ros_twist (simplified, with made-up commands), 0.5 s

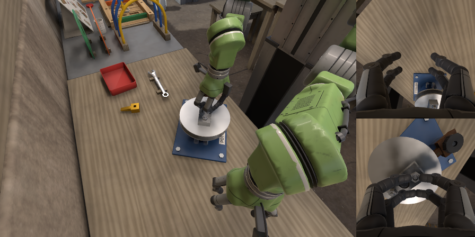R 336 28 936, 0 0 -100, -97 -23 0, 12, tips 19 -14 130, 18 14 130, -18 6 130, -18 -6 130. L 469 317 976, 0 0 -100, 78 -63 0, 62, tips 18 39 147, 18 -39 146, -18 -39 146, -18 39 146. Base. Camera 631 332 1416, -29 -52 -80, -88 48 0

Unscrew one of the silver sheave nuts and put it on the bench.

right_twist: {linear: {x: -0.022, y: -0.025, z: 0.001}, angular: {x: 0.00, y: 0.01, z: 2.05}}
right_gripper: {position: 0.000}
right_thumb: {thumb_x: 0.000, thumb_y: 0.000, thumb_z: 0.000}
right_index: {index_x: 0.000, index_y: 0.000, index_z: 0.000}
right_middle: {middle_x: 0.000, middle_y: 0.000, middle_z: 0.000}
right_ring: {ring_x: 0.000, ring_y: 0.000, ring_z: 0.000}
left_twist: {linear: {x: 0.000, y: 0.000, z: 0.000}, angular: {x: 0.00, y: 0.00, z: 0.00}}
left_gripper: {position: 0.062}
left_thumb: {thumb_x: 0.000, thumb_y: 0.000, thumb_z: 0.000}
left_index: {index_x: 0.000, index_y: 0.000, index_z: 0.000}
left_middle: {middle_x: 0.000, middle_y: 0.000, middle_z: 0.000}
left_ring: {ring_x: 0.000, ring_y: 0.000, ring_z: 0.000}
cmd_vel: {linear: {x: 0.000, y: 0.000}, angular: {z: 0.000}}
